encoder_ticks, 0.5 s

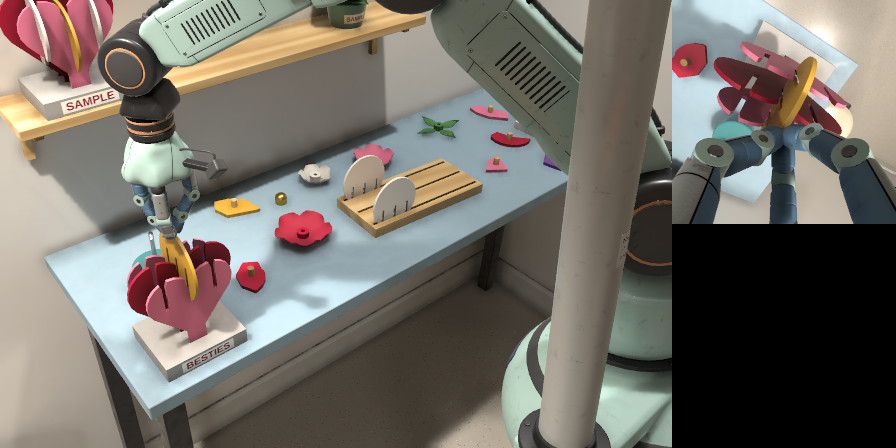R joints -37 38 76 -5 61 -50, 467 354 989, 0 0 -100, 1 100 0, 0, tips 0 -8 147, 7 3 147, -5 2 147. Torso joints 286. Base. Camera -262 655 1545, 62 -52 -59, -64 -77 1
1627,2478,2913,1988,2738,1478,0,0,-8,147,7,3,147,-5,2,147,286,0,0,2048

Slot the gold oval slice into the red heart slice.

1630,2492,2913,1988,2727,1476,41,0,22,126,-27,-15,116,29,-17,114,285,0,0,2048
